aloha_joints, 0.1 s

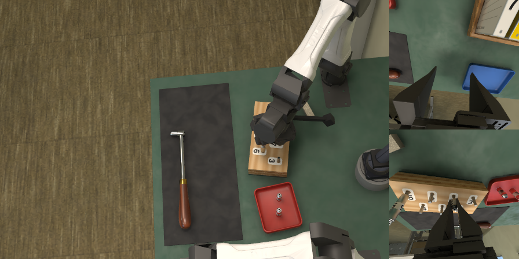R joints 52 -2 118 52 100 40, 234 -85 68, 27 5 -96, -19 98 0, 12. L joints 1 23 80 76 91 -1, 396 297 104, 1 1 -100, 3 100 1, 75. Camera 363 602 1553, 6 -45 -89, -99 6 -9
[0.014, 0.406, 1.397, 1.325, 1.580, -0.012, 1.00, 0.899, -0.034, 2.056, 0.908, 1.751, 0.691, 0.16]

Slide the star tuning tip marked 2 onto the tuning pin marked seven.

[0.014, 0.406, 1.397, 1.325, 1.580, -0.012, 1.00, 0.899, -0.034, 2.056, 0.908, 1.751, 0.690, 0.40]
